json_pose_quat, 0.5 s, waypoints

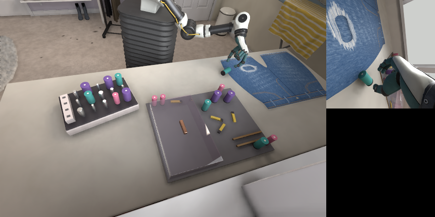R 586 -319 80, -34 -43 -84, 79 -61 -1, 42, tips 15 18 125, 24 75 125, 7 75 125, -10 40 66, -21 39 59. Base. Camera 335 -1145 621, -9 57 -82, 96 25 8
{"arm": {"position": [0.586, -0.319, 0.080], "rotation": [0.124, 0.859, 0.424, -0.258], "gripper": 0.042, "thumb": [0.015, 0.018, 0.125], "index": [0.024, 0.075, 0.125], "middle": [0.007, 0.075, 0.125], "ring": [-0.010, 0.040, 0.066], "little": [-0.021, 0.039, 0.059]}, "base": [0.000, 0.000, 0.000]}

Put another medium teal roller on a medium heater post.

{"arm": {"position": [0.585, -0.316, 0.028], "rotation": [0.129, 0.857, 0.429, -0.254], "little": [-0.021, 0.040, 0.060]}}
